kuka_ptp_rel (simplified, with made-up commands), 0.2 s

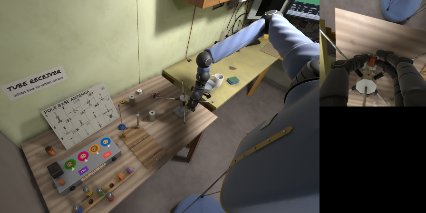R joints 90 68 -117 129 -69 -17 62, 495 -395 965, 0 0 -100, 6 100 0, 18, tips 0 -21 176, 15 18 177, -15 19 177. Torso joints 895. Base. Camera 269 427 1837, 35 -57 -74, -81 -58 6

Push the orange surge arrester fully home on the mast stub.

PTP_REL {A1 -0.06, A2 0.09, A3 0.09, A4 -0.09, A5 0.11, A6 -0.17, A7 0.45}
GRIP(3.0)
